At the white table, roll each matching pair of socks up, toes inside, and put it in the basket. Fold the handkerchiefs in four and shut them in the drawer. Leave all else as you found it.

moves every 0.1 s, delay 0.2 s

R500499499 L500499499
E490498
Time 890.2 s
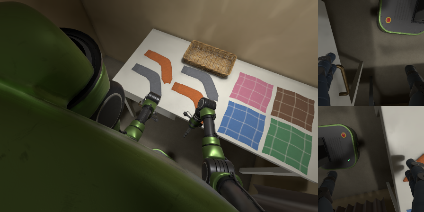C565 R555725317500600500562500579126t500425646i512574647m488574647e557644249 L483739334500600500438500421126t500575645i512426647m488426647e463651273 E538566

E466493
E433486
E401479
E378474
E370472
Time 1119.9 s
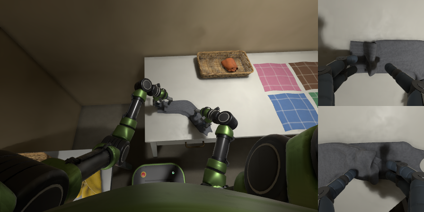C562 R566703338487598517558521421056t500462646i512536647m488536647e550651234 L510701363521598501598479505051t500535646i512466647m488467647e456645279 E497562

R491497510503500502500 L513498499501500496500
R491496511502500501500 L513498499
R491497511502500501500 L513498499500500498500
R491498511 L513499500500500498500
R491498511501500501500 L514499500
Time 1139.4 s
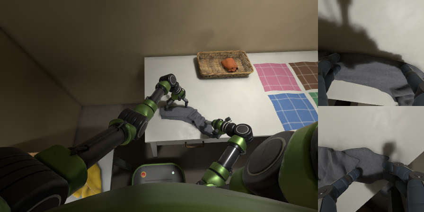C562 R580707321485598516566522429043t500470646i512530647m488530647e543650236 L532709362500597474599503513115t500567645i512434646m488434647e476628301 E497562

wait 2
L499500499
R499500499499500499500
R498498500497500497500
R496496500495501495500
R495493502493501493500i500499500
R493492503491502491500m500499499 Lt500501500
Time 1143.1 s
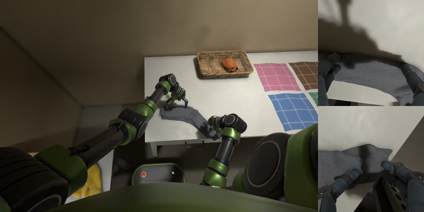C562 R582707318508599491565488425043t500469646i512530646m488530646e547650234 L532708362501597474599503513116t500567645i512434647m488434647e476628301 E497562

Lt500499500
hold
R500499498 L500500498
R501499496 L501500497
R503500495 L501500495
R504500493 L502500493
R505500492 L503500492
R505499491 L504500492
R505499491 L504500491
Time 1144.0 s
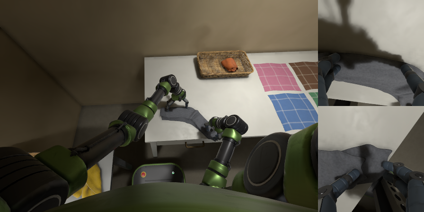C562 R583707316508599491565488425043t500469646i512530646m488530646e546650234 L533709360501597474599503513115t500567645i512434646m488434647e476629300 E497562

R506500491 L504500491
R506500491 L504500491
R506500491 L504500491
R505499492 L504500492t500500501
R504499493 L503500493
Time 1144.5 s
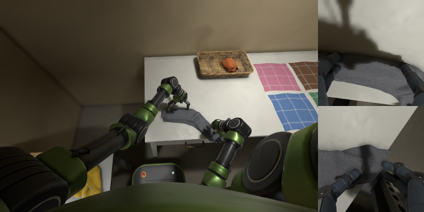C562 R586707312508599491565488425043t500469646i512530646m488530646e544650233 L535709357501597474599503513115t500567645i512434646m488434647e476631297 E497562

R503500495 L502500495
R501500496 L501500496
R500500498
Lt500499500
hold
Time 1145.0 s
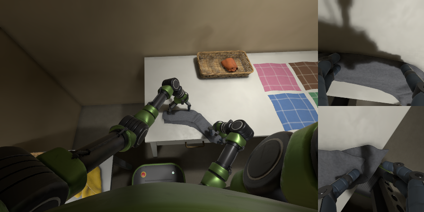C562 R588707310508599491565488425043t500469646i512530646m488530646e543650233 L536708355501597474599503513116t500567646i512434647m488434647e476632295 E497562

hold
hold
Lt500499500
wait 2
Lt500499500
R500499499 L499498499
R500497499 L499496499
R499495499 L499492499
R499494499t500500499 L500488499
R499493499t500500499 L499485498t500501500
R500491499t500499500 L496482499501500500500
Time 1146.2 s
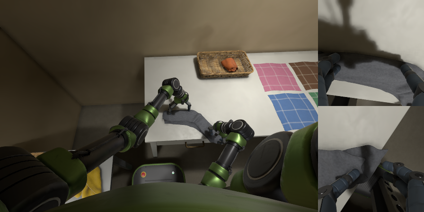C562 R588706310508599491565488425043t500469646i512530646m488530646e543650233 L536707355500597474599503513115t500566646i512434647m488434647e475632295 E497562

R502490501500501500500 L491480498502500500500
R503491503501502500500t500500501 L483478498504500500500
R505491505502504501500 L474476497506499500500
R507492506502505501500 L465474497508499500500
R509492507502506502500t500498500i500502500m500502500 L459473496510499500500
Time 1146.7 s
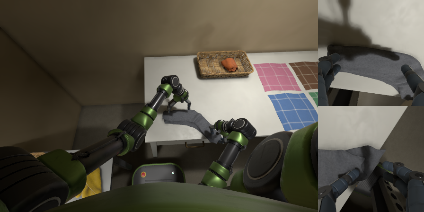C562 R588703311508599491564488424044t500469645i512530646m488530646e543650233 L533700355500597477599503513116t500567645i512434647m488434647e473636291 E497562

R510493508502506502500 L455473495511499501500
R511493509503506502500i500502500 L452474496510499501500
R511493510503506501500 L450476496509499501500
R510495509503505501500 L448479496508499500500
R510496509503505501500 L445484496506499500500
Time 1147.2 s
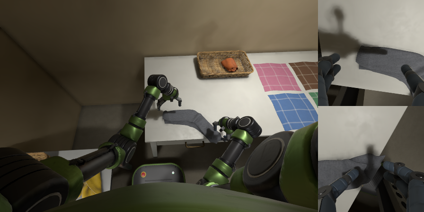C562 R593700315504600494558493419046t500467646i512531646m488531646e545651238 L516688354500600492599501515116t500567645i512434647m488434647e462645278 E497562

R510497509503505502500t500497500i500503500m500503500 L443488497503499501500
R509498509503505502500 L441491497501498501500
R509499509503504502500 L440493497
R509500509503504501500 L439494497500498500500
R509499509503504501500 L439494497
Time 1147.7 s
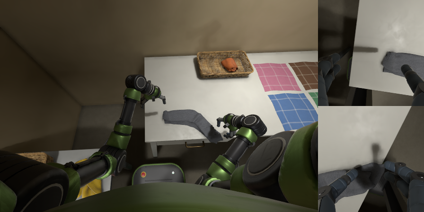C562 R597698319501600498551498414050t500465646i512533646m488533646e548652242 L491681353500600500599500517116t500567645i512434647m488434647e453649270 E497562

R509499509503505501500 L439494497500498501500
R509499509504505501500 L439494497
R509500509504504501500 L439494497500498501500
R509500509503504502500t500496500i500504500m500504500 L441495497
R508499508503504502500 L444495497499498501500
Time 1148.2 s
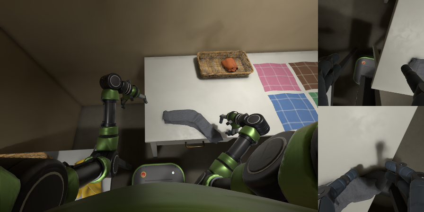C562 R602698324499600503545503411052t500464646i512534646m488534646e551652245 L463678352501600500598499520116t500567645i512434647m488434647e446650266 E497562

R507499507t500497500 L452495498
R506499505502503501500 L463496498
R504500503 L475497499500499500500
R502500501 L486498499
L493499499
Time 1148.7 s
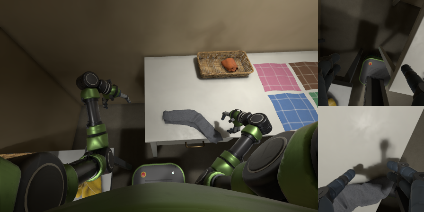C562 R605698328497600507540508409059t500461646i512538646m488538646e553652247 L440676351500600500598500522116t500567645i512434647m488434647e441649268 E497562

R500499500
hold
hold
hold
B496500500
B485499500
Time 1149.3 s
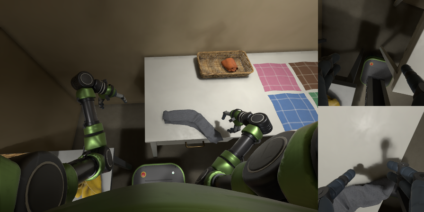C562 R606698328496600508539508408059t500461646i512538646m488538646e553652248 L436676351500600500597500522116t500567645i512434647m488434647e440649269 E497562

B469498500
R500498495501500500500 B456497500
B452497499
B457497499
B470498500
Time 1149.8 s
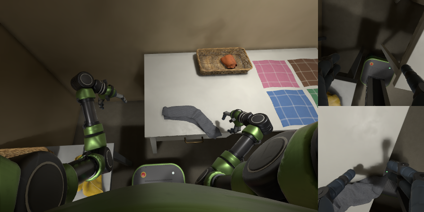C562 R606698326497600507539508408059t500461646i512538646m488538646e553652244 L437676349500600499597500522116t500567645i512434647m488434647e440649265 E497562

B488500500
L499504508
R499502507
hold
hold
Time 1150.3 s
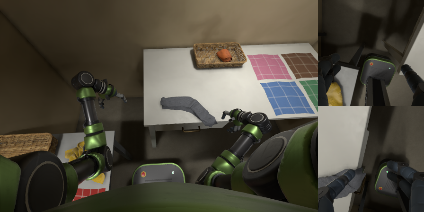C561 R605698330496600508539509408059t500461646i512538646m488538646e553652250 L436676353500600500597500523116t500567645i512434647m488434647e439649271 E497562

hold
hold
hold
hold
hold
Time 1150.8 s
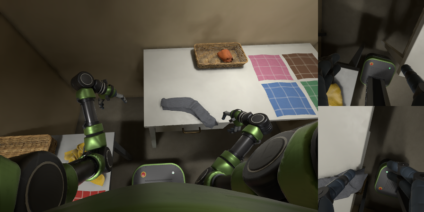C562 R606698329496600508539509408059t500461646i512538646m488538646e553652248 L436676351500600500597500522116t500567645i512434647m488434647e440649269 E497562

hold
hold
R500500499501500500500
R499501500502501501500
R499503502505503503500
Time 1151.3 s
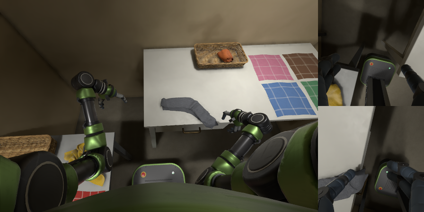C562 R606698328496600508539509408059t500461646i512538646m488538646e553652247 L436676351500600500597500522116t500567645i512434647m488434647e440649268 E497562

R498505504508504505500
R497508506511506507500
R497509507513507508500
R496510507514507509500
R496510507514507509500
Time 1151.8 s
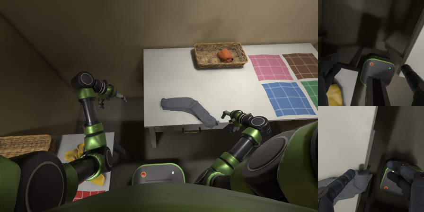C562 R605700330492598517534519408059t500461646i512538646m488538646e552652246 L436676351500600500597500522116t500567645i512434647m488434647e440649269 E497562

R496511507514507509500
R496511507514507509500
R495512507514507508500
R495512507513507506500
R494514506512507505500
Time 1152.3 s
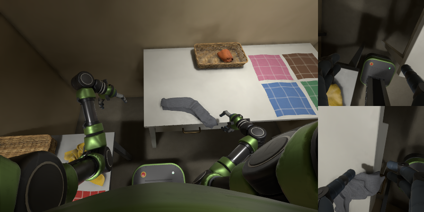C562 R603705335481590539520542411059t500461646i512538646m488538646e549652245 L436676351500600500597500522116t500567645i512434647m488434647e440649269 E497562

R494514505511507504500
R493512504509506503500
R494508503507504502500
R494502502
R494497501502501501500
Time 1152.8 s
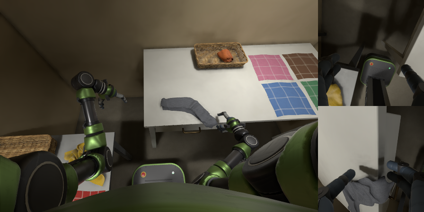C562 R600711338479580556507558419059t500461646i512538646m488538646e547652244 L436676351500600500597500522116t500567645i512434647m488434647e440649269 E497562

R494494500501501500500
R493494500
R492495499
R492496499
R492496499
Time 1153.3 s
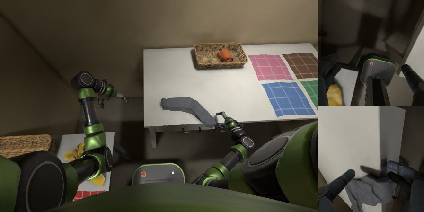C562 R598710339480578560504562421059t500461646i512538646m488538646e545651242 L436676351500600500597500522116t500567645i512434647m488434647e440649269 E497562

R491497499
R490497499500501499500
R490497499500502498500
R491497499500503496500
R490498499499503496500
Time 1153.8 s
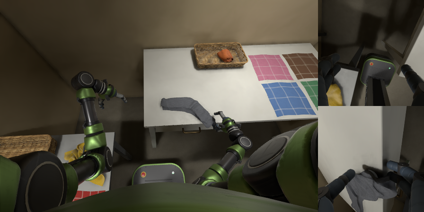C562 R594709339480578560504561421059t500461646i512538646m488538646e542650239 L436676351500600500597500522116t500567645i512434647m488434647e440649269 E497562

R491497499499502495500
R493495499499502495500
R495493499499501495500
R496492499499500495500
R497492500498499496500
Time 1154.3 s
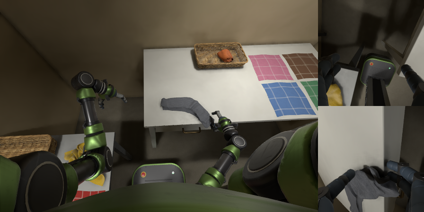C562 R590708339488580559505560420059t500461646i512538646m488538646e539649233 L436676351500600500597500522116t500567645i512434647m488434647e440649269 E497562

R497493500498499496500
R499494500
hold
R500498499
hold
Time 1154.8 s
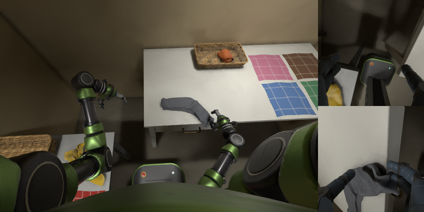C562 R589705339493582557509557419059t500461646i512538646m488538646e538648230 L436676351500600500597500522116t500567645i512434647m488434647e440649269 E497562

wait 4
R501500499
hold
hold
hold
R500500500500499499500
R499500500500498499500
R498500500499495499500
R497500501498491500500t500503500i500497500m500497500
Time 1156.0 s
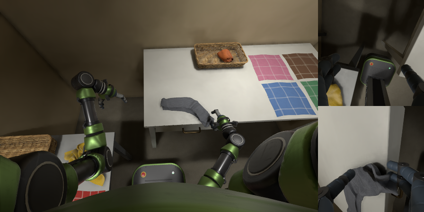C562 R589704339493582557510557419059t500461646i512538646m488538646e538648231 L436676351500600500597500522116t500567645i512434647m488434647e440649269 E497562

R496500502496488500500t500505499
R496501503496486499500t500503500
R496501503495486498500t500506499i500496500m500496500
R495502503495486498500t500504500i500500501m500496500
R495502503495487498500t500502500i500497500m500498500
